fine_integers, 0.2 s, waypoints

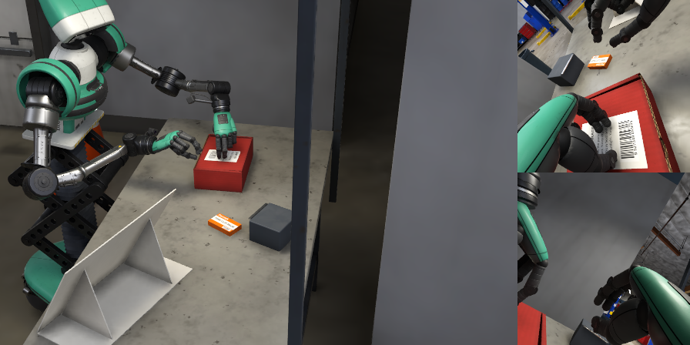R 517 -157 941, 87 -8 -49, 49 -3 87, 14, tips 15 32 124, 24 61 125, 7 61 125, -10 40 66, -22 39 59. L 564 -16 873, 1 -1 -100, -38 93 -1, 32, tips 13 -24 124, 24 -71 125, 6 -71 125, -10 -41 65, -21 -39 59. Base. Camera 1125 -2053 2071, -17 84 -52, 98 21 0
51668,-15714,94109,16222,15014,8684,1399,1511,3227,12421,2397,6120,12547,659,6131,12537,-965,4038,6572,-2170,3948,5918,56388,-1609,87326,-6011,30745,-183,3235,1320,-2396,12385,2391,-7145,12503,581,-7119,12500,-978,-4081,6458,-2099,-3941,5888,0,0,0

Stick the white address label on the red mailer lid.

51665,-15652,94057,16219,15015,8677,1506,1521,3154,12471,2396,6125,12546,659,6147,12544,-972,4064,6513,-2147,4005,5850,53812,-1744,86877,-6048,30790,-202,3460,1511,-2350,12450,2313,-7174,12551,604,-7137,12525,-979,-4088,6395,-2147,-3946,5810,-6,-7,0
